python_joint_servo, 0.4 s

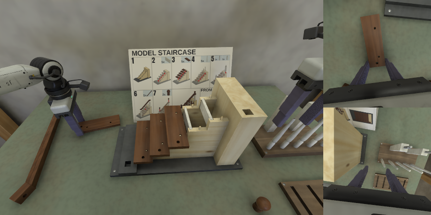R joints 119 74 -100 109 -77 104 36, 390 -380 909, 0 0 -100, 0 -100 0, 68. L joints 90 40 -100 70 -86 81 -48, 570 294 736, 1 0 -100, -98 -21 -1, 58. Torso joints 218. Base. Head -5 42. Camera 154 -7 1194, 74 -6 -67, -8 -100 0
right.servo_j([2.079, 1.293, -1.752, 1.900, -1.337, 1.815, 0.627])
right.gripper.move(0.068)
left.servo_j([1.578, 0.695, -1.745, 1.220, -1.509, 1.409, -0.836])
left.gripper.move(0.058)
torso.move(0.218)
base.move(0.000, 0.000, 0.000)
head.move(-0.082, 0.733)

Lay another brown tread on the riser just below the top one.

left.servo_j([1.635, 0.704, -1.722, 1.232, -1.489, 1.478, -0.835])
left.gripper.move(0.048)
